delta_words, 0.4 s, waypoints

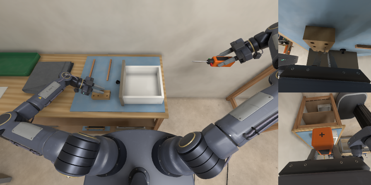R 428 466 464, -69 72 0, -1 0 -100, 42. L -249 687 412, 82 58 -1, 1 0 100, 21. Base. Head 0 60. Camera 746, 0 87 50, 100 0 0

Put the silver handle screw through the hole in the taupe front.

R up 1 tipaway 0 close 10 L right 0 tipaway 0 close 21 B500500500
